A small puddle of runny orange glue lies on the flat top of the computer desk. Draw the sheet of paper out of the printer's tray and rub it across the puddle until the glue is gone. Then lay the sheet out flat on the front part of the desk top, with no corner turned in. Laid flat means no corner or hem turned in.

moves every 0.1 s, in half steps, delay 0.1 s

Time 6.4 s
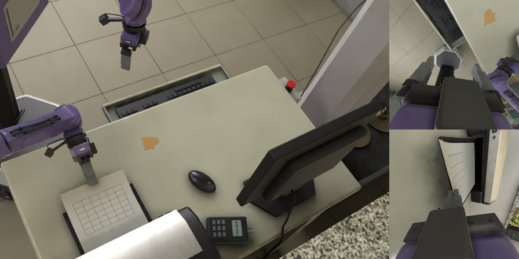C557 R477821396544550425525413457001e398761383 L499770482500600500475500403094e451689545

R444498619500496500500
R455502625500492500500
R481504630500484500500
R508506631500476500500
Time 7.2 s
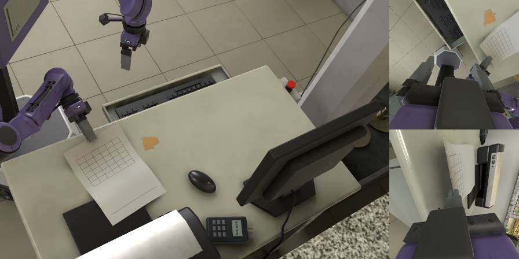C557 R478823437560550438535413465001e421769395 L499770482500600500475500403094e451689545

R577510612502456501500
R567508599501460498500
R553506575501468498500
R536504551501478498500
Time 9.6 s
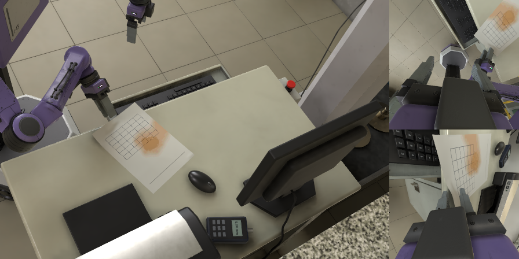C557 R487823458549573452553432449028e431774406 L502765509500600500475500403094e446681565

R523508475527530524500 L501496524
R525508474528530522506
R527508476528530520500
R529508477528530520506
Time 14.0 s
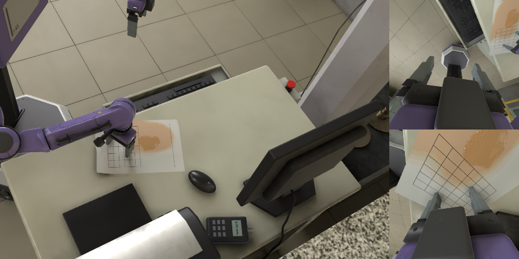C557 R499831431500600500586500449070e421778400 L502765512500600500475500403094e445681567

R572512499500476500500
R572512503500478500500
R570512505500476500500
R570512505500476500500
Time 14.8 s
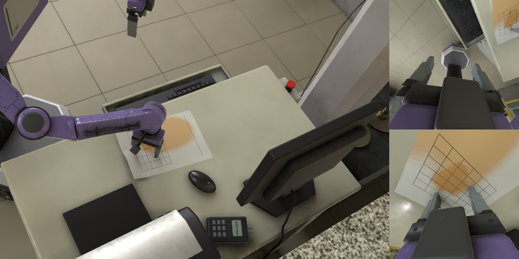C557 R522831430500600500597500475070e440772415 L502764513500600500475500403094e445680567

R558514498500482500500
R545514523500488500500
R526514544
R508514560
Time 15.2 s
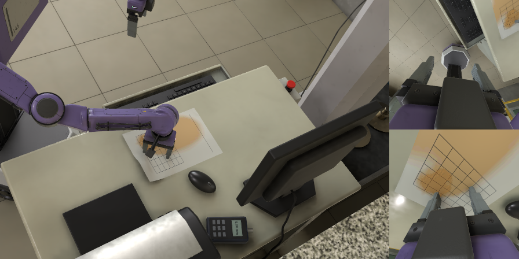C557 R530831432500600500598500483070e447768425 L502765512500600500475500403094e445681567

R495512567
R485512570
R483514570
R480514571
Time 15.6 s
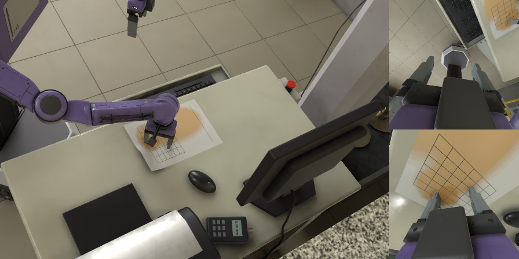C557 R529831441500600500599500483070e447769426 L502765512500600500475500403094e445681567

R480514571
R477514571
R468514559
R456514539
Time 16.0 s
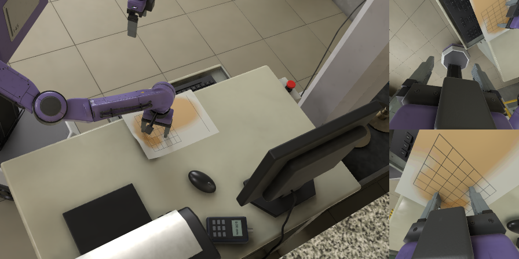C557 R526831452500600500599500483070e446771426 L502765512500600500475500403094e445681567

R447514509
R448514479
R464514456
R486514440
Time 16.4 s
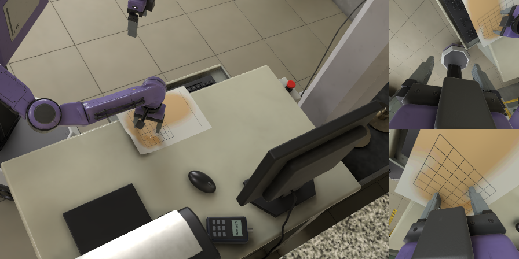C557 R518831453500600500599500483070e441774418 L502765513500600500475500403094e445681567

R507514434
R520514429
R517514430
R501516432
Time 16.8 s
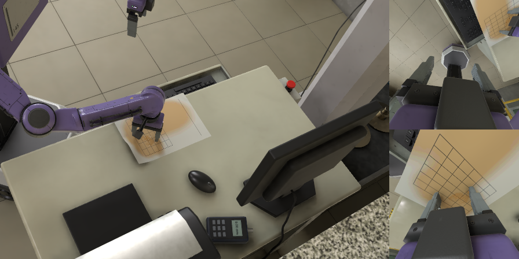C557 R519831443500600501599500483070e440773416 L502765513500600500475500403094e445681567

R478516441
R455514460
R443516485
R440516511
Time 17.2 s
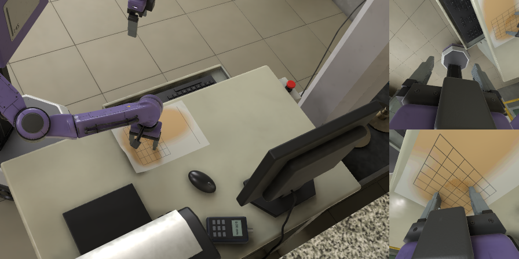C557 R516831437500600501599500483070e437773411 L502765513500600500475500403094e445681567

R443516534
R447516547
R455514551
R464514545
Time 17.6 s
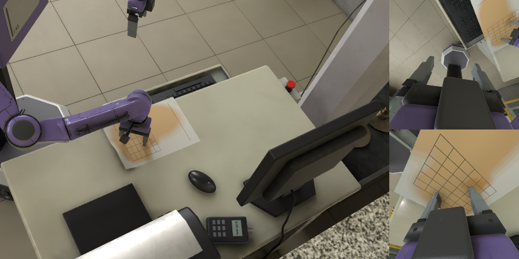C557 R506831442500600500599500483070e431775406 L502765512500600500475500403094e445681567

R474514533
hold
hold
hold
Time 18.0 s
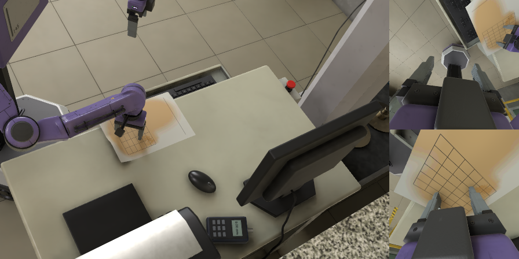C557 R504831446500600500599500483070e430775405 L502765512500600500475500403094e445681567

hold
R495514503
R489514501
R480514499
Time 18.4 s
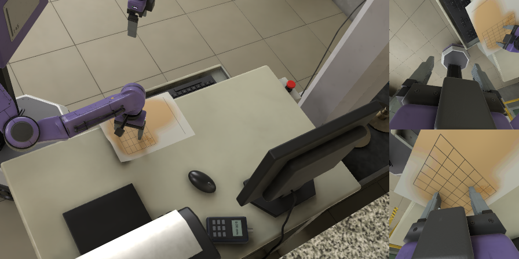C557 R503831446500600500599500483070e430775405 L502765512500600500475500403094e445681567

R467514497
R457514494
R449514490500498500500
R446514488
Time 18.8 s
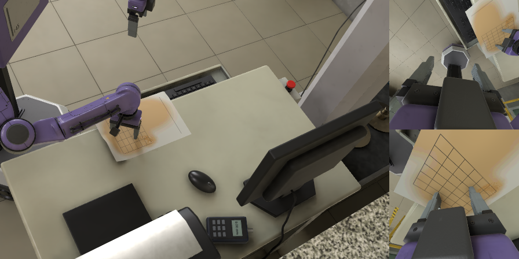C557 R498831446500600500599500483070e426776402 L502765513500600500475500403094e445681567

R452514480
R462514470
R480514461
R496514453
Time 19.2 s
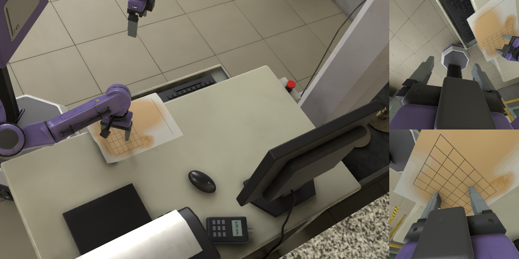C557 R492831443500600501599500484070e421775398 L502765513500600500475500403094e445681567

R510514449
R517514447
R517514447
R511514445
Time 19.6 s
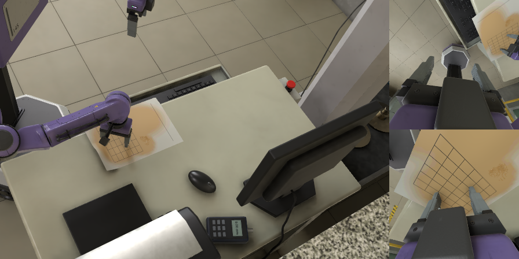C557 R493831436500600501599500484070e419774396 L502765513500600500475500403094e445681567

R495514448
R479514455
R464514471
R456514488
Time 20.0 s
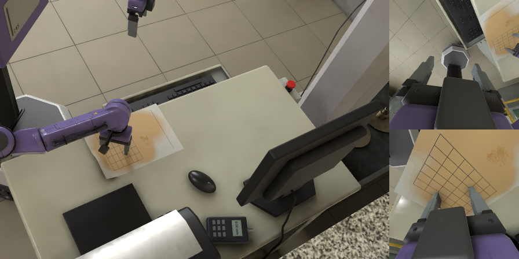C557 R492831429500600501599500484070e417773394 L502765513500600500475500403094e445681567

R455514508
R459514523
R461514536
R465514541
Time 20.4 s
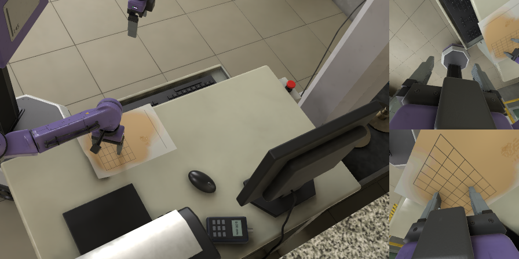C557 R486831431500600500599500484070e412773391 L502765512500600500475500403094e445681567

R463514540
R460512535
R455512521
R453512504
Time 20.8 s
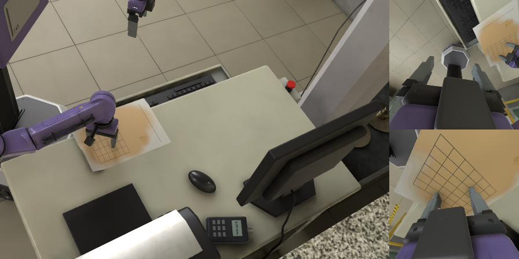C557 R480831437500600500599500484070e410773391 L502765512500600500475500403094e445681567

R461512485
R472512468
R489512456
R503512451
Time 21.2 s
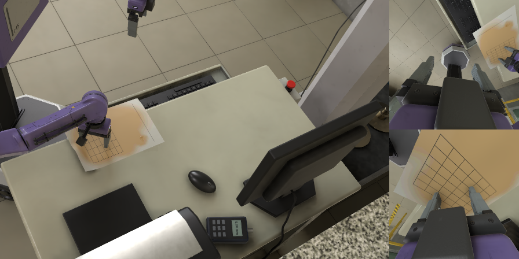C557 R475831435500600500599500484070e406772389 L502765513500600500475500403094e445681567

R514512447
R519514447
R521514448
R518512448
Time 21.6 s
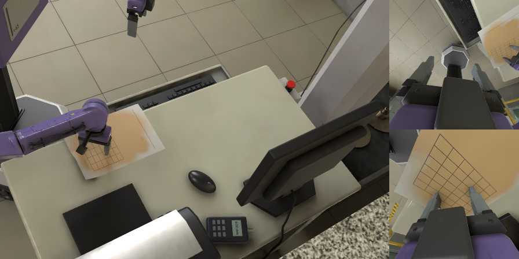C557 R478831426500600501599500484070e403770387 L502765513500600500475500403094e445681567

R508512448
R493512451
R478512467
R464512484
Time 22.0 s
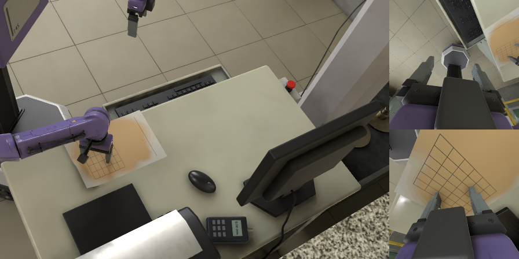C557 R478831419500600501599500484070e401768386 L502765513500600500475500403094e445681567

R459512506
R460512525
R464512535
R466512540
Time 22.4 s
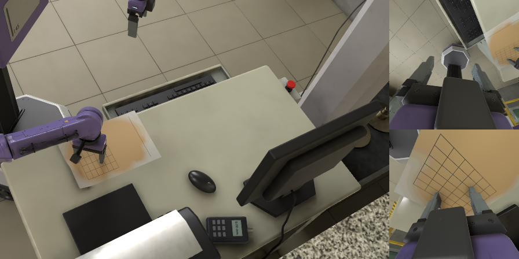C557 R473831421500600500599500484070e398767385 L502765512500600500475500403094e445681567

R466512540
R465512534
R474512510
R484512485
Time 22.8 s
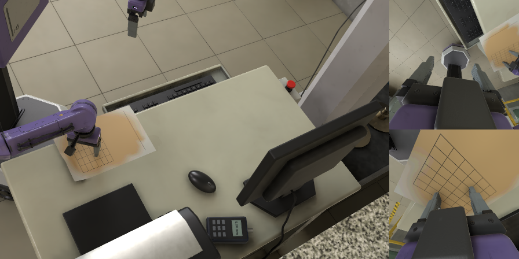C557 R468831427500600500599500484070e396767384 L502765512500600500475500403094e445681567

R493512464
R499512450
R502512443
R503512441
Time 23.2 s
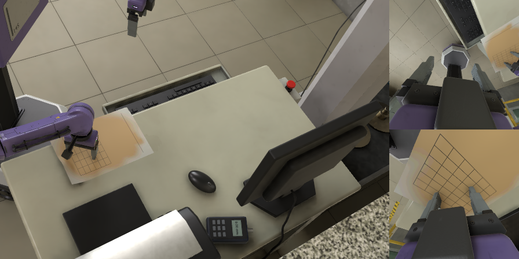C557 R467831421500600501599500484070e393765383 L502765513500600500475500403094e445681567

R502512443
R496512443
R489512446
R484512446
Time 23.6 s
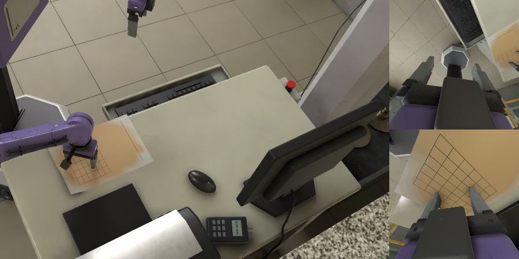C557 R467831413500600501599500484070e390763382 L502765513500600500475500403094e445681567

R477512449
R473512450
R470512454
R471512456
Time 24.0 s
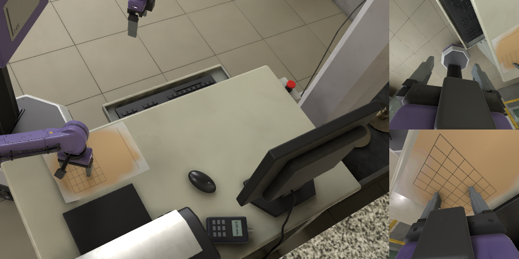C557 R463831406500600501599500484070e385759381 L502765513500600500475500403094e445681567

R475514465
R480512474
R486512482
hold
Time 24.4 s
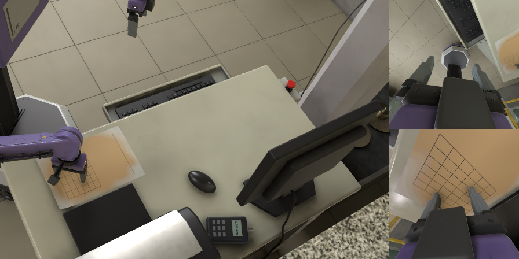C557 R461831401500600501599500484070e381757381 L502765513500600500475500403094e445681567

hold
hold
hold
R498486496
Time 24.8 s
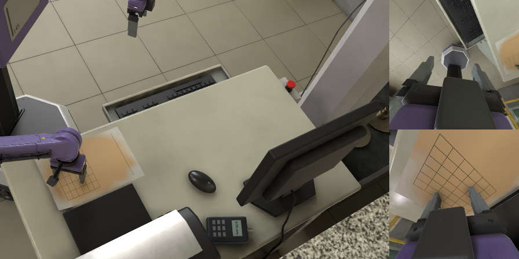C557 R460831401500600500599500484070e381756381 L502765513500600500475500403094e445681567

R497464498497500500508
R496426502
R491396511498500499512
R488380518500500500500
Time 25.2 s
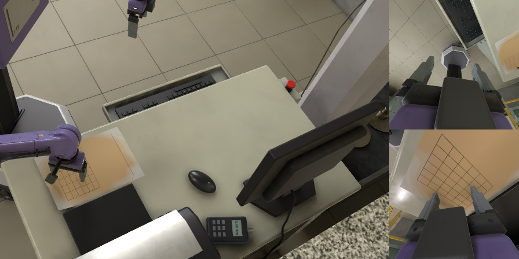C557 R459821401500600499599500484090e379753380 L502765512500600500475500403094e445681567

R486382524500500500504
R488404521
R490432515
R495462509
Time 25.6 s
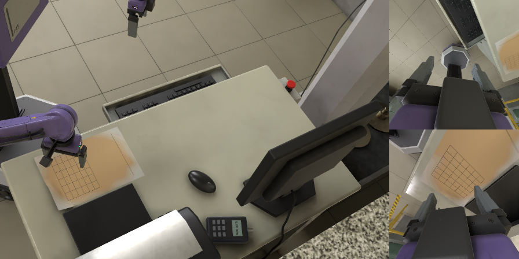C557 R458805404501600499599499484094e377749380 L502765512500600500475500403094e445681567

R496482505
hold
hold
R500500500
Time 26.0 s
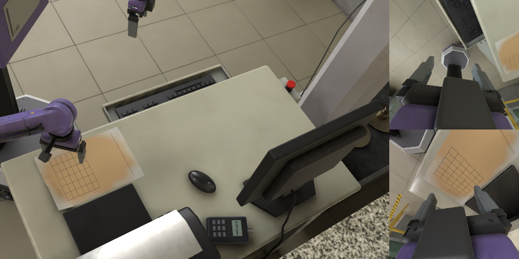C557 R457802405500600499599500484094e377749380 L502765512500600500475500403094e445681567

hold
R500504497502504501496
R499510492502510501500
R496518482502522501493
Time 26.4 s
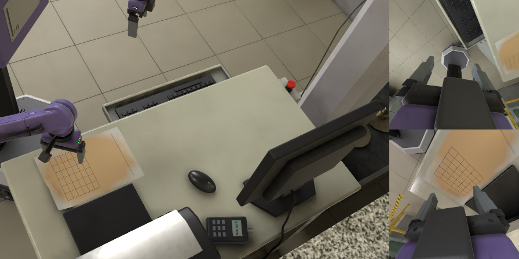C557 R457803404500600500598500482090e377749380 L502765512500600500475500403094e445681567

R496526473500534500500
R496532466500542500492
R494536462500546500500
R494538462500548500492
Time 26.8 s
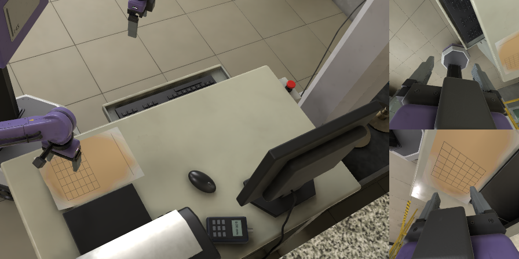C557 R457807399500600500592500462075e375749381 L502765512500600500475500403094e445681567

R493538461500548500500
R494538462500548500492
R494536462500548500500
R494538462500548500493
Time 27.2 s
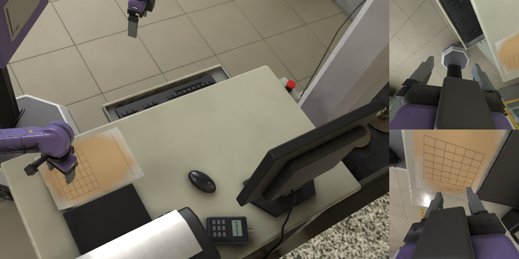C557 R456813394499600501580501440059e374748381 L502765512500600500475500403094e445681567

R495538461498548499500
R493546461500548500493
R491556460500546500500
R489560466500536500500
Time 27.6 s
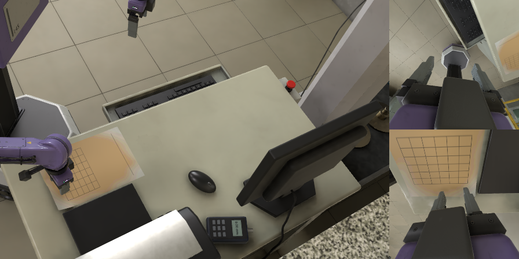C557 R454821387499600501558501419045e373749381 L502765512500600500475500403094e445681567

R490556474
R491546485
R492534494
R492522497
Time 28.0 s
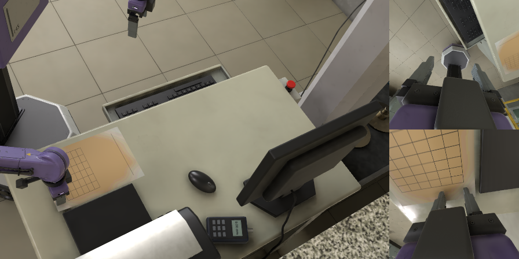C557 R453829383500600501551501414045e373749381 L502765512500600500475500403094e445681567

R494514498
R497508498
hold
hold
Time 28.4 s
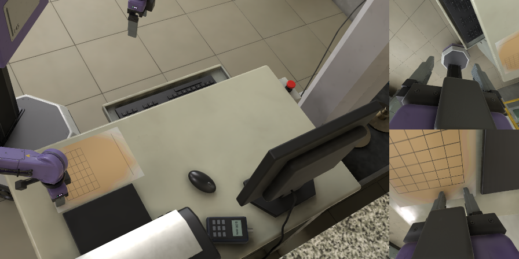C557 R453831383500600500551500414045e373749381 L502765513500600500475500403094e445680567

hold
hold
hold
R497486498
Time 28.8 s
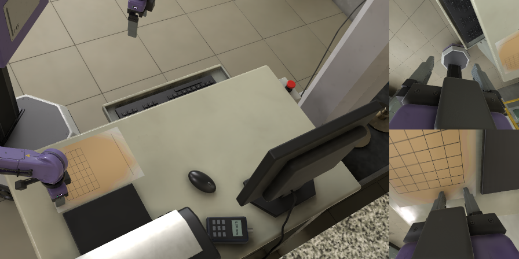C557 R453831383500600500551500414045e373749381 L502765513500600500475500403094e445681567

R496460499500502503517
R496420505
R494390513500500500535
R491378521
